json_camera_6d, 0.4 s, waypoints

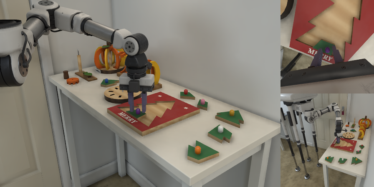R -8 51 960, 3 93 37, 97 6 -24, 32. Base. Camera 450, -4 -93 -38
{"arm": {"position": [-0.008, 0.051, 0.960], "rotation": [0.244, -0.369, 0.897, 0.969, 0.063, -0.238], "gripper": 0.032}, "base": [0.000, 0.000, 0.000]}

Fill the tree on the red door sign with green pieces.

{"arm": {"position": [0.045, 0.012, 0.941], "rotation": [0.261, -0.369, 0.892, 0.965, 0.068, -0.254], "gripper": 0.036}, "base": [0.000, 0.000, 0.000]}
